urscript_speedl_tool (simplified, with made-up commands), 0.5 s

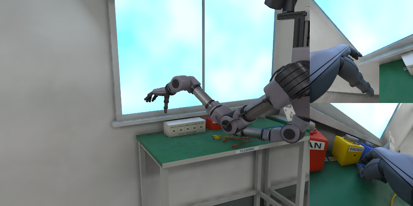R 511 558 1707, 2 87 50, 55 -43 72, 15, tips 24 57 115, 23 78 126, 5 97 125, -11 33 67, -26 31 62. L 7 321 1451, -28 91 29, 63 40 -66, 96, tips 15 12 123, 26 -105 124, 5 -106 125, -16 -106 122, -40 -102 103. Base. Camera 555, -1 21 98, 100 4 0

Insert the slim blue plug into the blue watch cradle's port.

right: speedl(in_tool([0.000, 0.000, 0.000, 0.00, 0.00, 0.00]), a=5)
right: rq_move(255)
right: set_thumb([0.006, 0.009, 0.001])
right: set_index([-0.003, -0.035, -0.008])
right: set_middle([0.000, 0.000, 0.000])
right: set_ring([0.000, 0.000, 0.000])
right: set_little([0.000, 0.000, 0.000])
left: speedl(in_tool([0.000, 0.000, 0.000, 0.00, 0.00, 0.00]), a=5)
left: rq_move(0)
left: set_thumb([0.000, 0.000, 0.000])
left: set_index([0.000, 0.000, 0.000])
left: set_middle([0.000, 0.000, 0.000])
left: set_ring([0.000, 0.000, 0.000])
left: set_little([0.000, 0.000, 0.000])
set_base([0.000, 0.000, 0.000])
